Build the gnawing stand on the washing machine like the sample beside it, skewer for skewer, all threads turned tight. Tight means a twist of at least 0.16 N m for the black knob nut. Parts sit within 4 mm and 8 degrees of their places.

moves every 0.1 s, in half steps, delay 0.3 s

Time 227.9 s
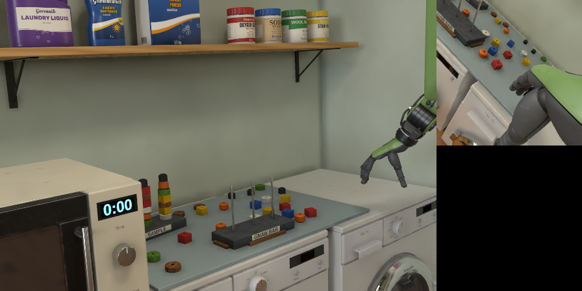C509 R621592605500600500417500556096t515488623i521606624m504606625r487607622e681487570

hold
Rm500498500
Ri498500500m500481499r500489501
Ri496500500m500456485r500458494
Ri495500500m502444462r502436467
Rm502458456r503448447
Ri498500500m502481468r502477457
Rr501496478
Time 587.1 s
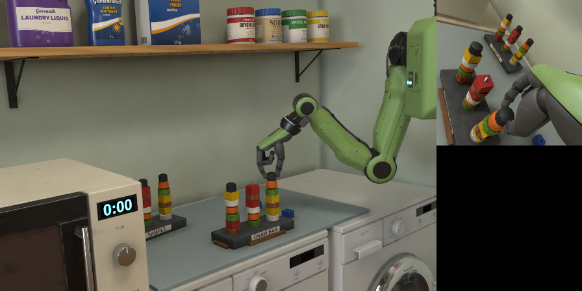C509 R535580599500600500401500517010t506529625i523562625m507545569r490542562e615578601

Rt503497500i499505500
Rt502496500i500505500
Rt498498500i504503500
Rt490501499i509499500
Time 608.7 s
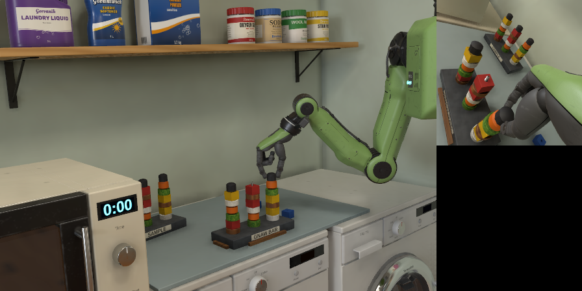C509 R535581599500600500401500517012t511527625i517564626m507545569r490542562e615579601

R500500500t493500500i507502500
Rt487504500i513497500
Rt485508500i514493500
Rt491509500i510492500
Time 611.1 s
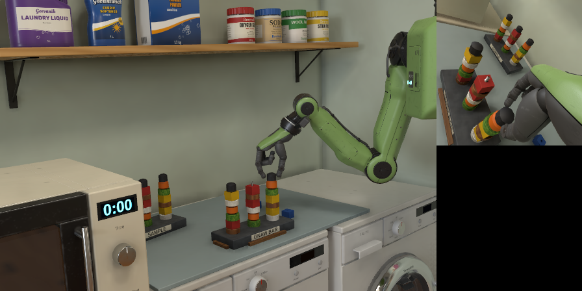C509 R535580599500600500401500517017t509524624i520568625m507545569r490542562e615578601

Rt505510500i497490499
Rt510512499i493488497
Rt511507500
Ri495492497
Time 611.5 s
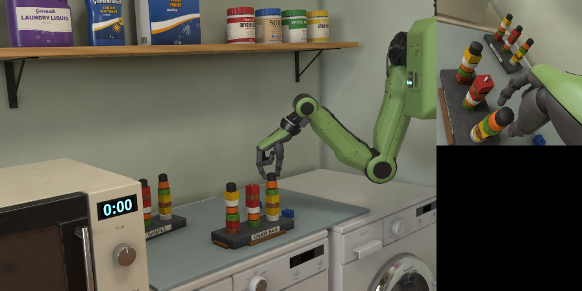C509 R535580599500600500401500517009t498530624i532562625m507545569r490542562e615578601

Ri495493497
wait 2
Rt511506499i496493497
hold
Ri495493497
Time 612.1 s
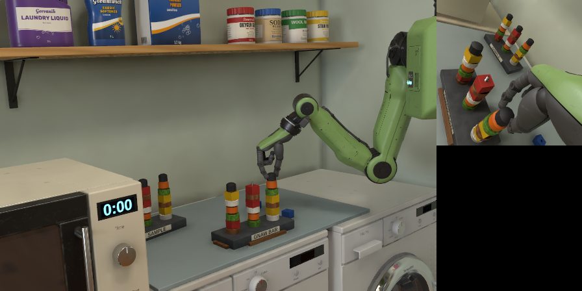C509 R535580599500600500401500517003t500534624i528559625m507545569r490542562e615579601

hold
Rt503499501i500501500
Rt501497501i503503500
Rt500496501i504504500
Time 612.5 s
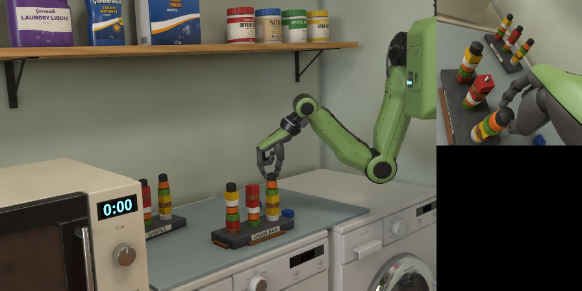C509 R535581599500600500401500517005t500533624i527560625m507545569r490542562e615579601

Rt499497500i503502500
Rt498500500i503500500
Rt497502500i503498500
Rt497503500i503497500
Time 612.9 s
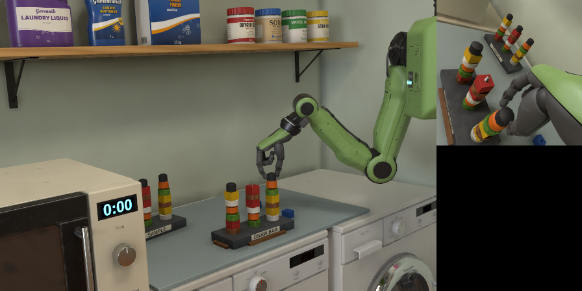C509 R535580599500600500401500517009t501530624i528563625m507545569r490542562e615579601

Rt499504500i500496500
Rt504507500i497493499
Rt508510500i493490498
Rt510510499i493489497
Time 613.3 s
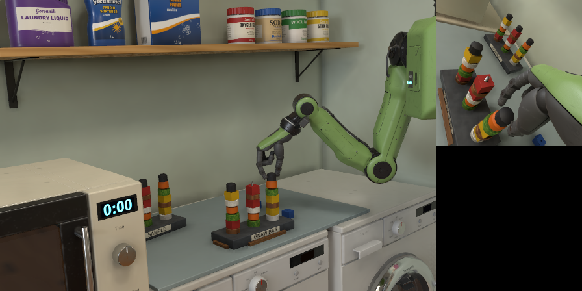C509 R535580599500600500401500517008t498530624i532562625m507545569r490542562e615579601

Rt510506500i494492498
Ri496492497
Rt510506500
Ri496493497
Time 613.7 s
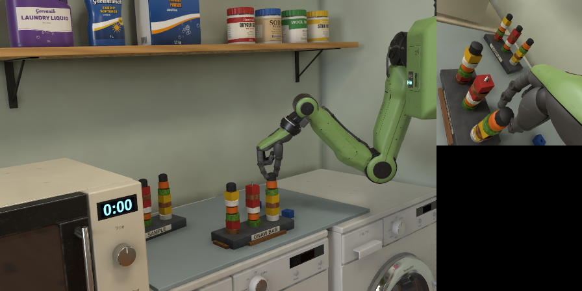C509 R535580599500600500401500517002t499534625i529558626m507545569r490542562e615579601

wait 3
Rt511506500
hold
Rt507506500i498494498
Rt502500500i501500499
Rt499496500i504504500
Rt501495500i502505500
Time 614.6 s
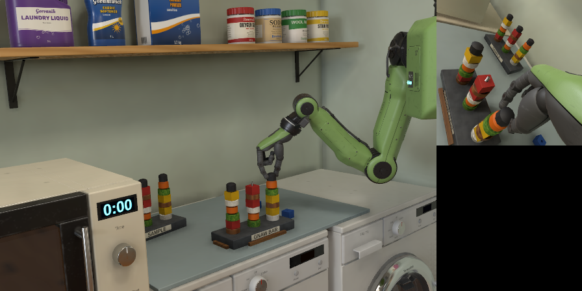C509 R535580599500600500401500517004t500534624i527559625m507545569r490542562e615579601

Rt505493500i496507500
Rt510493500i490507500
Rt513494500i487505500
Rt499501500i501499500
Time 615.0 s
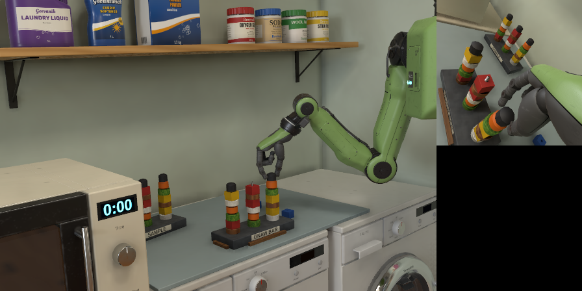C509 R535580599500600500401500517009t499530624i530563625m507545569r490542562e615579601

Rt500501500i501500500m500499502r500499502
Rt505499500i497501500m499499505r500498504
Ri492503500
Rt507506500i494499500
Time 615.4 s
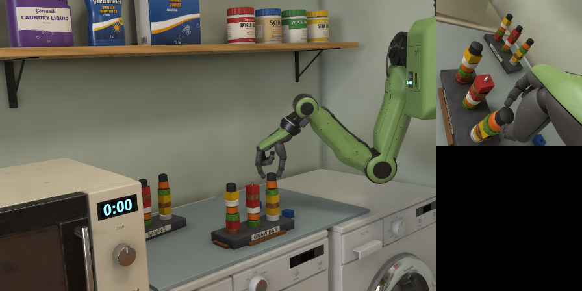C509 R535580599500600500401500517016t507525624i522568625m507545569r490542562e615579601

Rt502505500i497497500m500500501
Rt501500500i499496500
Ri500495500
Ri501495500
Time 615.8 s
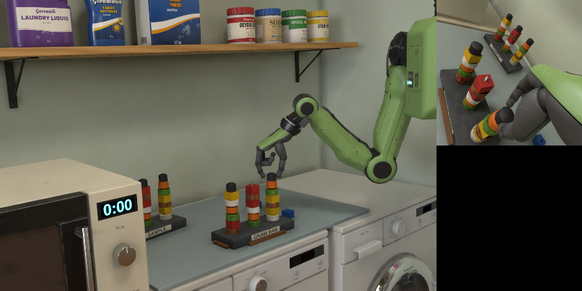C509 R535580599500600500401500517016t514525624i516569625m506544574r490540566e615579601

Ri500494500
Rt501507499i501495498
Rt501514497i501489496m500500497r500500497
Rt502519495i503484494
